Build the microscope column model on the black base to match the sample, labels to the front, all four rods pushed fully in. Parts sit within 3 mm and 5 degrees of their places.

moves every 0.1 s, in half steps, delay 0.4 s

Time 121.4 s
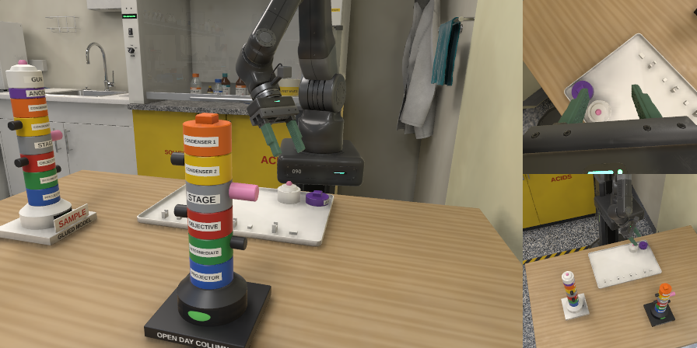C516 R518550460536582456423499436063e529420519

R519528495500498500500
hold
R500498502500500500500
R500498502
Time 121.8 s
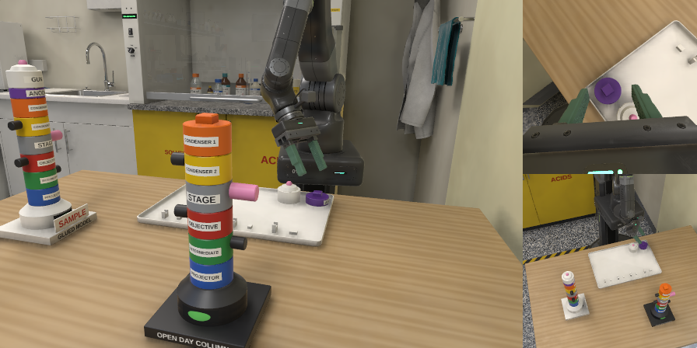C516 R532564467537582457424500435063e527424510

R502504500
R505528495
R506552491
R505552493
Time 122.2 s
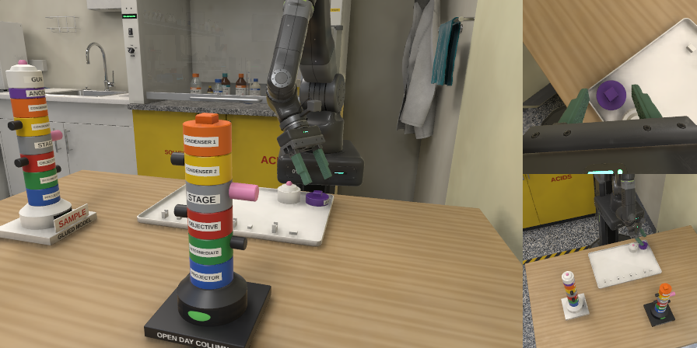C516 R534567466538582457425500434063e525427505

R505538495
R504518499
hold
R502500502
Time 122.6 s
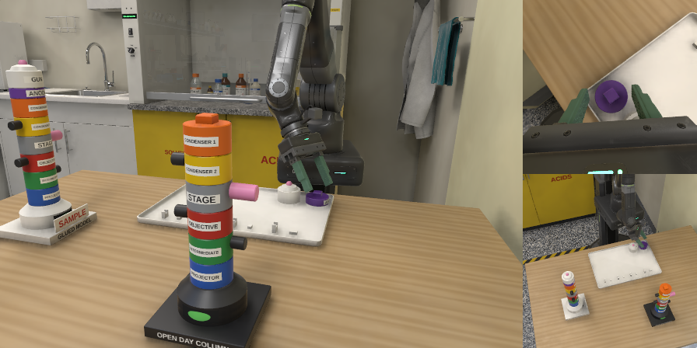C516 R535574465538582457425500434063e521431498

hold
R500498500500500500460
R500498502500500500460
R502500502500500500460
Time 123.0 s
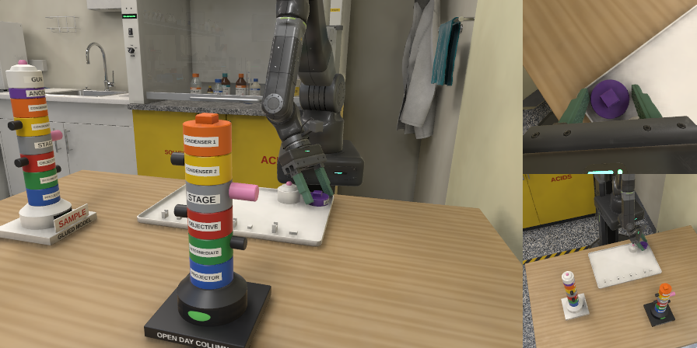C516 R536579464538582457425500434063e518436492

R502500502500500500460
R502496500500500500490
R502476500500500500490
R500450500500502500490
